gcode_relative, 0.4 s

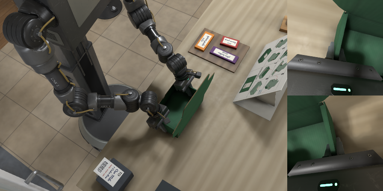R 498 -162 22, 39 -7 -92, -16 -99 0, 9. L 539 64 29, 43 -7 -90, -16 -99 0, 9. Base. Camera 712 -603 1265, -27 39 -88, 89 44 -8

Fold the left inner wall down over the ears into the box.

T1 G91 G1 X0.0 Y0.0 Z0.0 A0.0 B0.0 C0.0 S8.4
T2 G91 G1 X0.5 Y0.1 Z-19.0 A-0.1 B0.4 C-0.1 S24.3
